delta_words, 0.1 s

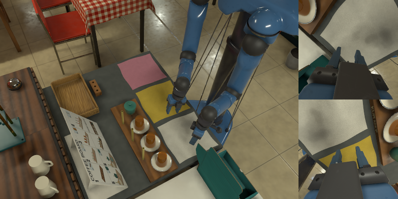R 169 1255 847, -14 99 -8, -96 -15 -24, 46. L 275 1258 671, -17 98 -7, 42 14 90, 46. Base. Camera 2130, 2 81 59, 100 -3 0

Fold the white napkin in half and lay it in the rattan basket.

R right 12 down 6 near 10 tipaway 1 ccw 3 tipright 1 L right 4 down 5 near 4 tipnear 1 cw 8 tipright 2 B500500500
